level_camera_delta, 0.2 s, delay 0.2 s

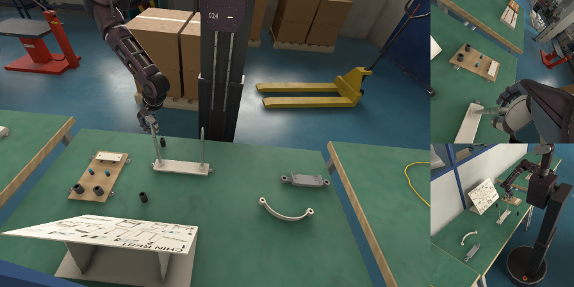R -209 510 531, 24 97 -11, -88 26 41, 22, tips 13 22 104, 20 56 105, 5 57 105, -8 33 55, -18 33 50. Base. Camera 741, 4 73 68, 100 -6 0

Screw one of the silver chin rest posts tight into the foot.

R501501500500394500499t500500500i500500500m500501501r500500500l500500500 B500500500
